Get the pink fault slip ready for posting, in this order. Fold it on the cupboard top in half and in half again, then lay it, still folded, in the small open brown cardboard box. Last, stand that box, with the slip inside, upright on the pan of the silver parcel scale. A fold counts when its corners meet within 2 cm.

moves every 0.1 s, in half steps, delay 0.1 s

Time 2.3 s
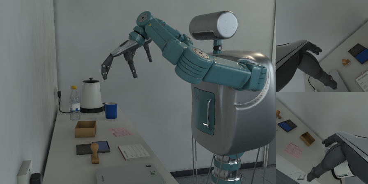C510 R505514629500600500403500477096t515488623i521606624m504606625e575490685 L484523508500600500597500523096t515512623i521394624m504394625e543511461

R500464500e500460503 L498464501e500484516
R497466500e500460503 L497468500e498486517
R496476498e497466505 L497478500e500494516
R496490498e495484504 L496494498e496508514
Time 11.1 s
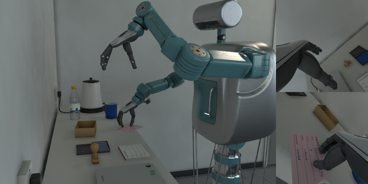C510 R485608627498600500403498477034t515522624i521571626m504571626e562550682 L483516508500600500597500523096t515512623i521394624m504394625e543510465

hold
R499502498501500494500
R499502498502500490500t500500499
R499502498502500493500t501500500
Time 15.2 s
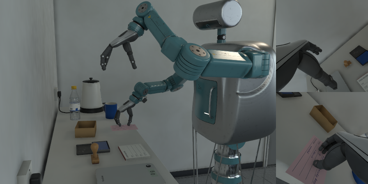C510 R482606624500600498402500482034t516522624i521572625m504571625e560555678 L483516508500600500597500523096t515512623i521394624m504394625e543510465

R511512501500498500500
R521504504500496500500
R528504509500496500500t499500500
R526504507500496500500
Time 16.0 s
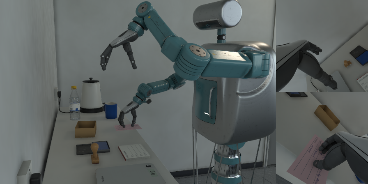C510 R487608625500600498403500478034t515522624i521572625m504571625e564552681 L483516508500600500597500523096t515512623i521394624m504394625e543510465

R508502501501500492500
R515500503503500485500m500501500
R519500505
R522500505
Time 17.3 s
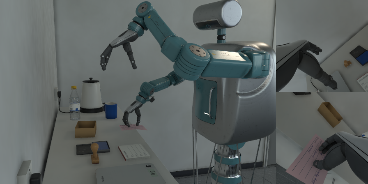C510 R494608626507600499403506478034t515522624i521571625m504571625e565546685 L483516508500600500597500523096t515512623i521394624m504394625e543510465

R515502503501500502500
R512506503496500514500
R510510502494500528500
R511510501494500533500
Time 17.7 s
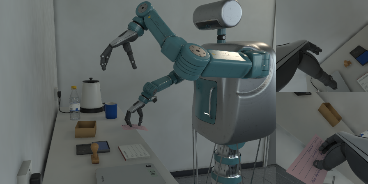C510 R497608627502600498402502478034t515522624i521571625m504571625e568543687 L483516508500600500597500523096t515512623i521394624m504394625e543510465

R508510501491500533500i501500500m500501500
R507510502491500533500
R505512503494500533500m500501501
R504512502494500533500i499500500
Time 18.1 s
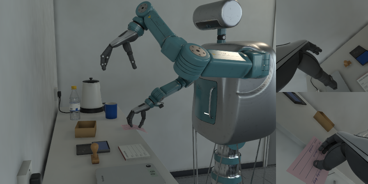C510 R498610627475596491406473478034t515522624i522571625m504571625e588553683 L483516508500600500597500523096t515512623i521394624m504394625e543510465

R504512502492500535500i499500500
R503512503492500535500
R503512503494500533500
R504512502494500533500
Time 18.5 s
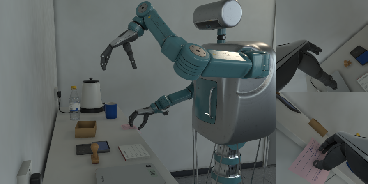C510 R498611627452586486416450480035t515522624i521571625m504572626e605565669 L483516508500600500597500523096t515512623i521394624m504394625e543510465

R504512502492500535500
R504512502491502533500
R503512500492502532500t500502500i500498500m500498500
R502508499496500521500t500504499i500497499m500498499
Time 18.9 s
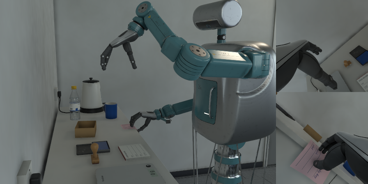C510 R498613628432571482431430484035t515522624i521571625m504572626e615575648 L483516508500600500597500523096t515512623i521394624m504394625e543510465

R502502499498500510500t501508499i500494499m500496499
R501500502499500506500
R500500500499500506500
R500500500499500506500t500504499i500495499m500497499
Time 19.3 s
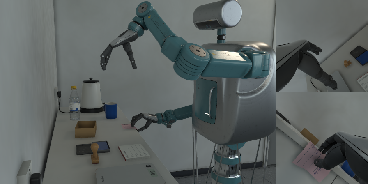C510 R498613627426564481438423485025t516529623i521568625m504569625e615577643 L483516508500600500597500523096t515512623i521394624m504394625e543510465

R498500501498500504500
R498500501498500504500m500497500
R500500500498500507500t500502500
R500498500i500497500
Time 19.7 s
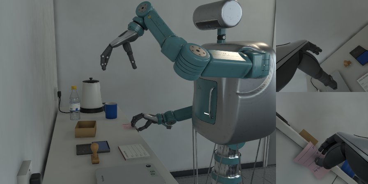C510 R498613627424562480440421486021t516531623i521566625m504567624e615578642 L483516508500600500597500523096t515512623i521394624m504394625e543510465

R503496500500502503500t500502500i500497500
R503494500500502503500t500502500i500497500m500498500
R503492500501500504500t500503500i500497500
R503492500501500504500m500498500
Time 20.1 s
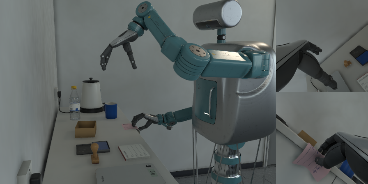C510 R499612628422559480442419487017t516533623i521563625m504565625e615578639 L483516508500600500597500523096t515512623i521394624m504394625e543510465

R504494502500502503500t500503500i500497500m500498500
R504494502500502503500i500497499m500497499
R503494500t500503499i500497499
R503490500502500499500i500497499
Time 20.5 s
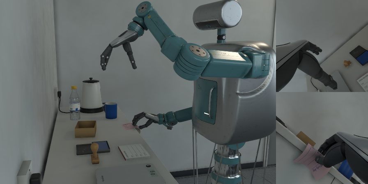C510 R499610628420557481445418487010t516536623i521560624m504562624e617578638 L483516508500600500597500523096t515512623i521394624m504394625e543510465

R506486501502500493500m500499500
R506486501501500489500
R504484502503500488500t500501500
R498476501505500481500
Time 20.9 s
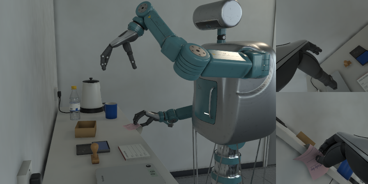C510 R500608628423561482440421486007t516538622i521558624m504561624e619575644 L483516508500600500597500523096t515512623i521394624m504394625e543510465

R492468499506500475500m500499500
R488462497506500472500
R486458496508500468500t500501500
R486458496506500467500i500499500e418424625
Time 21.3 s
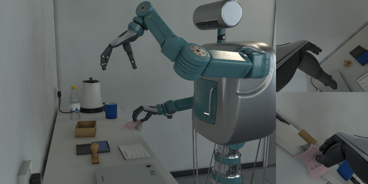C510 R499602628434573485428432483006t516538622i521558624m504560624e616568659 L483516508500600500597500523096t515512623i521394624m504394625e543510465

R486462496508500468500e410424605
R490476498505500481500t500501500m500499500e440452559
R497492500i500499500
Rt500501500
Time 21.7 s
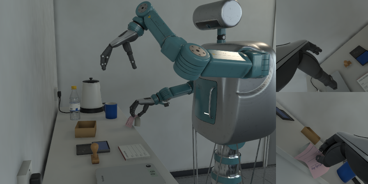C510 R497595627451586488416449481005t516538622i521557624m504560624e600554680 L483516508500600500597500523096t515512623i521394624m504394625e543510465

Ri500499500m500499500
Rt500502500i500499500
hold
Ri500498500m500499500
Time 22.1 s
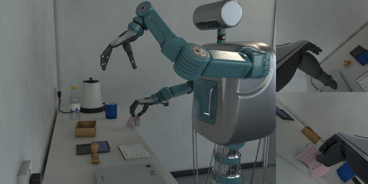C510 R497595627451586488416450481004t516539623i521557624m504559624e600554680 L483516508500600500597500523096t515512623i521394624m504394625e543510465

hold
R500500500502500499500t500502500m500499500
Ri500498500m500499500
hold
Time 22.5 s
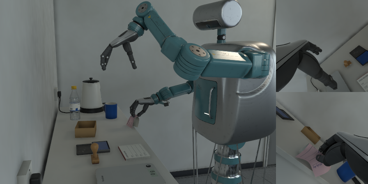C510 R497595627451587489416450480001t516540623i521555624m504558624e599554680 L483516508500600500597500523096t515512623i521394624m504394625e543510465

Rt500502499m500498500
Rt500503499i500498499
hold
hold
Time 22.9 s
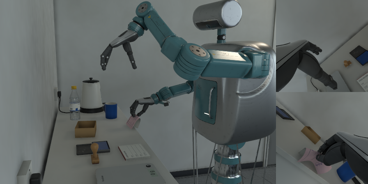C510 R497595627451587489416450480000t516541623i521554624m504556624e599554680 L483516508500600500597500523096t515512623i521394624m504394625e543510465

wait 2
Rm500499500
R489490499500500503500
R468472492498500507500
R443468487498500510500
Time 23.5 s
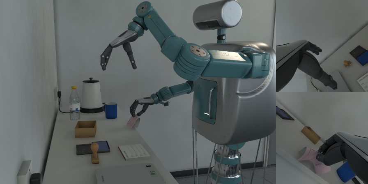C510 R497594627451586489416449480000t516541623i521555624m504555624e599554680 L483516508500600500597500523096t515512623i521394624m504394625e543510465

R421486481499500508500
R411502479498500507500
R408506479
R427506482498500504500
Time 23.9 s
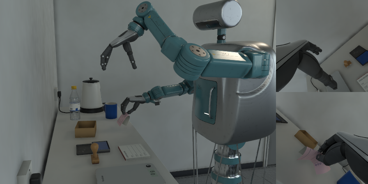C510 R479591623445583487419444481000t516541623i521555624m504555624e580561677 L483516508500600500597500523096t515512623i521394624m504394625e543510465

R461502490
hold
hold
hold
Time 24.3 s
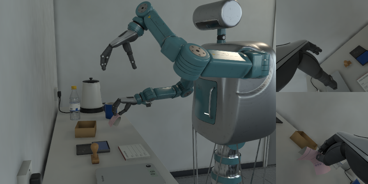C510 R471591621444582487420443482000t516541623i521555624m504555624e576563676 L483516508500600500597500523096t515512623i521394624m504394625e543510465

R519524505500500503500
R539544510499500506500
R546550512
R542548510
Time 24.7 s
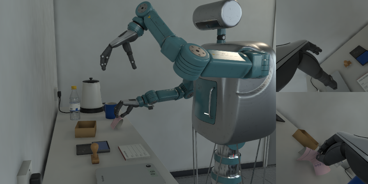C510 R476597622442581487422441482000t516541623i521555624m504555624e586567672 L483516508500600500597500523096t515512623i521394624m504394625e543510465

R535548508500500497500
R529540507502500493500
R515524503505500483500e484474528
R504508499506500472500
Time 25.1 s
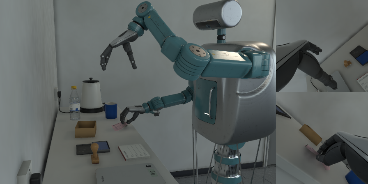C510 R484606624445583487419444481000t516541623i521555624m504556625e590567672 L483516508500600500597500523096t515512623i521394624m504394625e543510465

R497500500506500467500t500501500i499499500m499500500
R500500500508500465500t499496501i500502501m500503501
R500500500509500467500t499493501i500505501m500504500
R499500498508500468500t499493501i500505501m500504500
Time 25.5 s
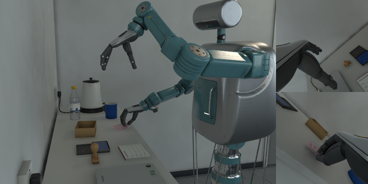C510 R484607624463593491410462479000t516540623i521555625m504556625e578557680 L483516508500600500597500523096t515512623i521394624m504394625e543510465

R497500500506500467500t500494501i500505501m500504501
R498500501506500467500m500503501
R501500502507500471500t500493500i500505500m500505500
R506500501507498477500t500497500i500502500m500502500
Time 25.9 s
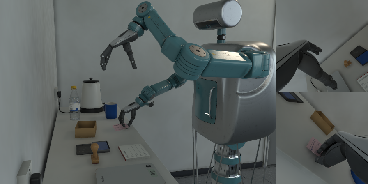C510 R485607625489599498403489478014t515533624i521561626m504561626e563549683 L483516508500600500597500523096t515512623i521394624m504394625e543510465

R506500501504498479500t500493500i500506500m500506500
R506496501503500482500t500498500i500502500m500502500
R510472502503500488500t500493500i500507500m500507500
R512452503501498494500t500499500i500502500m500502500
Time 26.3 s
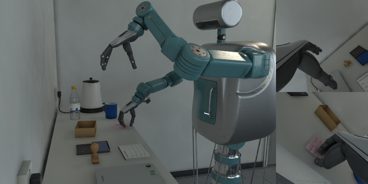C510 R487607625504600501403504477024t515527624i521566626m504566625e559546683 L483516508500600500597500523096t515512623i521394624m504394625e543510465

R510462502500486500500t500494500i500506500m500506500
R506484501498470501500t500498500i500502500m500502500
R500496500498464501500t500493500i500507500m500507500
R497498500498462501500t500498500i500501500m500501500
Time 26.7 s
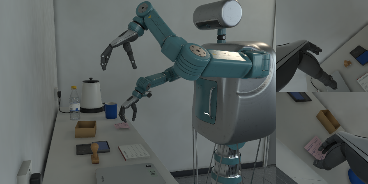C510 R489600625504600502407505463034t515523624i521571626m504571625e558538686 L483516508500600500597500523096t515512623i521394624m504394625e543510465

R497496500498462501500t500494500i500505500m500505500
R500496500498462501500t500498500i500501500m500501500
R497498500498462501500t500495500i500505500m500505500
R497500500498462501500t500498500i500502500m500502500
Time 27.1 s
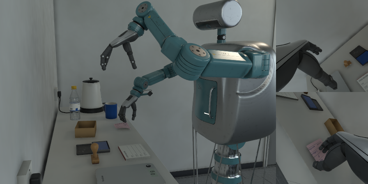C510 R488599625503600502421503439043t515518624i521575626m504576625e557534687 L483516508500600500597500523096t515512623i521394624m504394625e543510465

R497498500498462501500t500496500i500504500m500504500
R500498500500462500500t500498500i500502500m500501500
R500500500500460500500t500497500i500503500m500503500
R497500500498460501500
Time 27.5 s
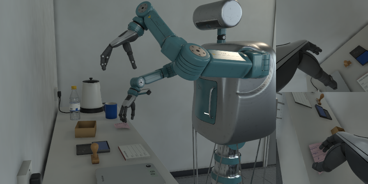C510 R488599625502600502441503419050t515515624i521579626m504579626e555535686 L483516508500600500597500523096t515512623i521394624m504394625e543510465

R497498500498462501500t501497500i500503500m500503500
R497498500500462500500
R497500500500462500500t500497500i500503500m500503500
R497500500498462501500t500498500
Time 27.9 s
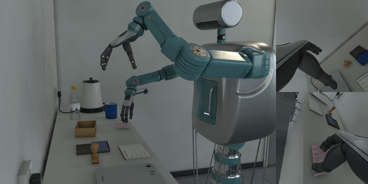C510 R487599625501600501463502407055t515512624i521582626m504582625e553539684 L483516508500600500597500523096t515512623i521394624m504394625e543510465

R497500500498462501500t500497500i500502500m500503500
R497498500500462500500i500502500
R499498498500462500500t500497500i500502500m500502500
R499500498500462500500i500502500m500502500
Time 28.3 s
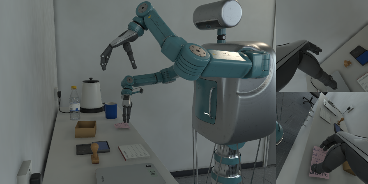C510 R487599625501600501495501400061t515509624i521584626m504585625e547545678 L483516508500600500597500523096t515512623i521394624m504394625e543510465

R497500500498462501500t500497500i500503500m500502500
R497500500498464501500t500498500
R498500501500478500500
hold
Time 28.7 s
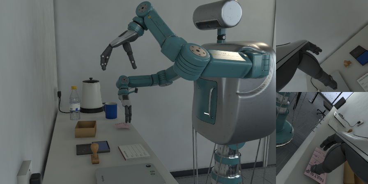C510 R486599625500600499522499402066t515507624i521587626m504587625e542547674 L483516508500600500597500523096t515512623i521394624m504394625e543510465

hold
hold
R499522498498498501500
R499542498497498500500
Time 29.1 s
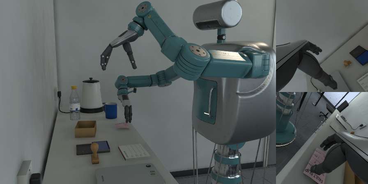C510 R486600625500600499523499403066t515506624i521588626m504587625e542548673 L483516508500600500597500523096t515512623i521394624m504394625e543510465

R499542498
R500530500
R502522499
R500520500
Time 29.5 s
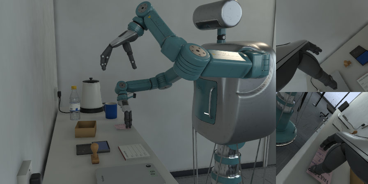C510 R486608624500600498524498403066t515506624i521588626m504587625e542551671 L483516508500600500597500523096t515512623i521394624m504394625e543510465

hold
R500506500t500501500i500499500
R500492500
R500480500t499504500m500497500
